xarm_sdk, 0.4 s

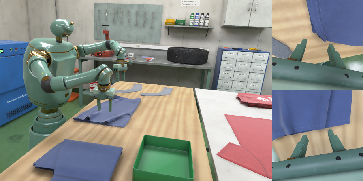R 591 -376 98, -1 16 -99, 100 1 -1, 51. L 551 90 151, 7 -10 -99, -41 -91 6, 54. Base. Camera 951 -1411 525, -17 94 -28, 98 20 5
right.set_servo_cartesian([591.2, -375.9, 97.8, -179.6, -9.1, 90.3])
right.set_gripper_position(393)
left.set_servo_cartesian([550.9, 90.5, 150.8, 176.3, -6.0, -23.8])
left.set_gripper_position(416)
base.move(0.0, 0.0, 0.0)

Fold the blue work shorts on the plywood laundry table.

right.set_servo_cartesian([598.1, -370.1, 74.7, -179.7, -7.5, 90.3])
left.set_servo_cartesian([543.1, 85.2, 133.2, 177.7, -3.4, -8.3])
left.set_gripper_position(393)
base.move(-0.1, 0.1, 0.0)
